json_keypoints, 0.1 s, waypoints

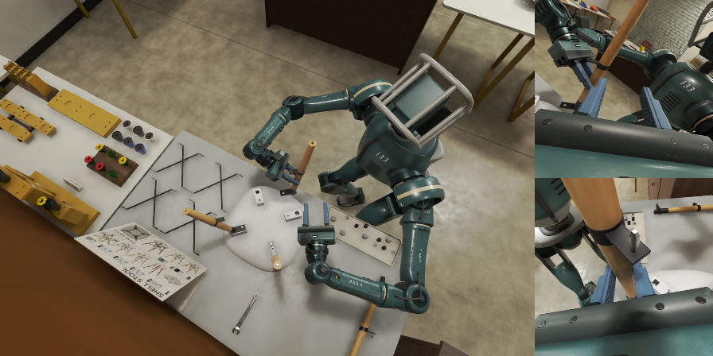R 413 29 972, -69 50 -53, 54 84 10, 26. L 396 189 1092, -25 -96 -11, -95 22 23, 50. Base. Camera 556 455 2003, -3 -40 -91, -98 20 -6
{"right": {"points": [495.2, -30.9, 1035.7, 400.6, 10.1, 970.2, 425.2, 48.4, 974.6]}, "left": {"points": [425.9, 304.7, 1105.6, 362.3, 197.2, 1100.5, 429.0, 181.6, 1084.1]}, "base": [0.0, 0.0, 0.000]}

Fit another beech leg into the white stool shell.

{"right": {"points": [493.3, -19.9, 1034.3, 405.4, 32.1, 970.5, 416.2, 49.0, 972.5]}, "left": {"points": [426.2, 304.4, 1105.7, 362.1, 197.2, 1100.3, 428.7, 181.3, 1083.9]}, "base": [0.2, -0.1, 0.000]}
